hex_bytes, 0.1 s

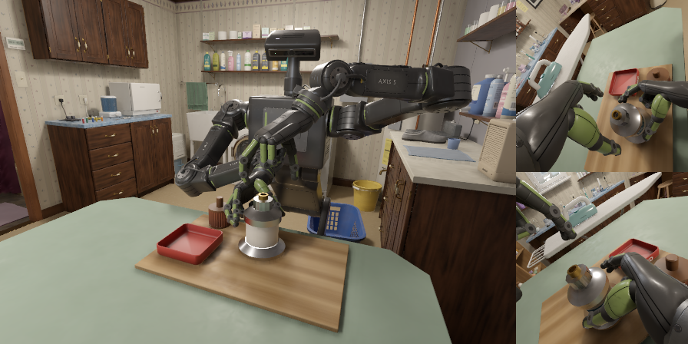R 7 276 562, 32 47 -82, -93 0 -36, 95, tips 15 -8 124, 23 101 125, 6 101 125, -10 40 65, -22 40 58. L 31 172 537, -3 100 -2, 96 3 29, 93, tips 15 7 124, 23 -100 125, 6 -101 125, -10 -41 64, -22 -39 58. Base. Camera 355, 1 29 96, 100 -2 0

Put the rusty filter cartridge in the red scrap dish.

80182274581E77D7DF04F80080080080080080080080080080080080080F7FA8137B987778F8BE7D57AB08F8008008008008008008008008008008008007FE800814800800800
